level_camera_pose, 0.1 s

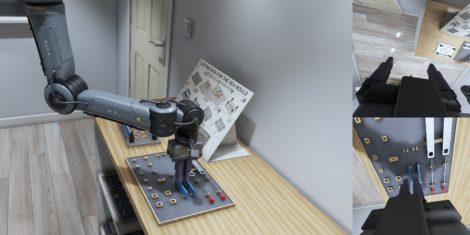R 63 594 811, 0 100 0, 92 0 40, 14. L -208 110 1576, 0 100 0, 40 0 -92, 94. Base. Camera 665, 3 44 90, 100 -8 0
R516649453500600500592500540014 L448528644500600500540500408094 B500500500

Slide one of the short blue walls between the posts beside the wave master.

R516650452500600500592500540014
